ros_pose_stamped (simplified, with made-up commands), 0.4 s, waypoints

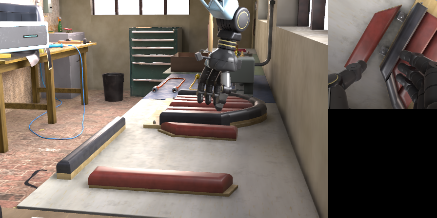R 616 515 108, -17 -11 -98, -61 79 2, 69, tips 0 -47 176, 30 45 178, 0 45 178, -30 45 178. Camera 1007 -845 394, -38 90 -22, 92 39 0
pose: {position: {x: 0.6163, y: 0.5146, z: 0.1080}, orientation: {x: 0.324, y: -0.940, z: 0.025, w: 0.101}}
gripper: {position: 0.0692}
thumb: {thumb_x: 0.0000, thumb_y: -0.0473, thumb_z: 0.1756}
index: {index_x: 0.0303, index_y: 0.0451, index_z: 0.1776}
middle: {middle_x: 0.0000, middle_y: 0.0451, middle_z: 0.1776}
ring: {ring_x: -0.0303, ring_y: 0.0449, ring_z: 0.1785}

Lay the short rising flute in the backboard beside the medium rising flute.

pose: {position: {x: 0.6614, y: 0.4607, z: 0.1025}, orientation: {x: 0.099, y: -0.995, z: -0.015, w: 0.008}}
gripper: {position: 0.0700}
thumb: {thumb_x: 0.0000, thumb_y: -0.0477, thumb_z: 0.1756}
index: {index_x: 0.0303, index_y: 0.0459, index_z: 0.1776}
middle: {middle_x: 0.0000, middle_y: 0.0460, middle_z: 0.1776}
ring: {ring_x: -0.0303, ring_y: 0.0450, ring_z: 0.1778}
